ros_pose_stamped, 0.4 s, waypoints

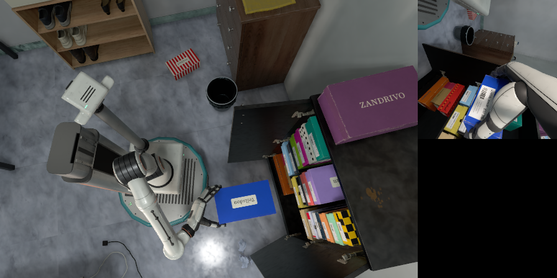R 417 -172 712, 87 19 -45, -21 98 -1, 136, tips 23 -16 174, 31 154 173, 7 153 175, -17 159 166, -39 149 144. Base. Camera 424 -201 1987, -6 28 -96, 100 6 -5
pose: {position: {x: 0.4171, y: -0.1719, z: 0.7125}, orientation: {x: -0.093, y: 0.848, z: 0.053, w: 0.520}}
gripper: {position: 0.1363}
thumb: {thumb_x: 0.0227, thumb_y: -0.0165, thumb_z: 0.1736}
index: {index_x: 0.0310, index_y: 0.1541, index_z: 0.1734}
middle: {middle_x: 0.0066, middle_y: 0.1531, middle_z: 0.1753}
ring: {ring_x: -0.0171, ring_y: 0.1594, ring_z: 0.1660}
little: {little_x: -0.0388, little_y: 0.1490, little_z: 0.1445}
base: {forward: 0.0000, left: 0.0000, turn_left: 0.000}

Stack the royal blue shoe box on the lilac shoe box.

pose: {position: {x: 0.4748, y: -0.1661, z: 0.7922}, orientation: {x: -0.099, y: 0.841, z: 0.061, w: 0.529}}
gripper: {position: 0.1343}
thumb: {thumb_x: 0.0161, thumb_y: 0.0095, thumb_z: 0.1756}
index: {index_x: 0.0296, index_y: 0.1222, index_z: 0.1804}
middle: {middle_x: 0.0071, middle_y: 0.1411, middle_z: 0.1763}
ring: {ring_x: -0.0161, ring_y: 0.1493, ring_z: 0.1698}
little: {little_x: -0.0380, little_y: 0.1493, little_z: 0.1446}
base: {forward: -0.0003, left: 0.0000, turn_left: 0.000}
